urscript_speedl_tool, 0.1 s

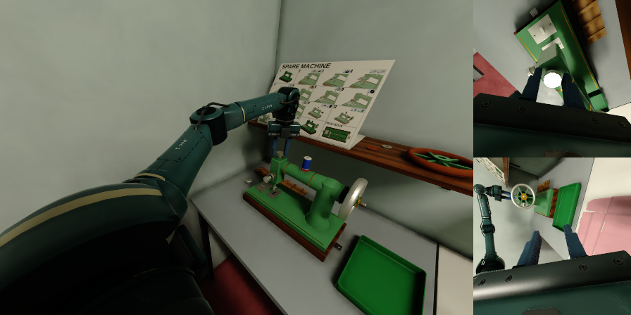R 595 326 -60, -38 36 85, 59 80 -7, 39. L 173 287 562, 0 100 -2, 100 0 -7, 34. Base. Head 50 29. Camera 1356, 0 48 87, 100 0 0

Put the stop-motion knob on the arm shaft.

speedl(in_tool([0.000, 0.000, 0.000, 0.00, 0.00, 0.00]), a=5) # right
rq_move(164) # right
speedl(in_tool([0.115, -0.013, -0.007, -0.31, 0.27, 0.43]), a=5) # left
rq_move(175) # left
set_base([0.000, 0.000, 0.00])
set_head([0.00, 0.00])
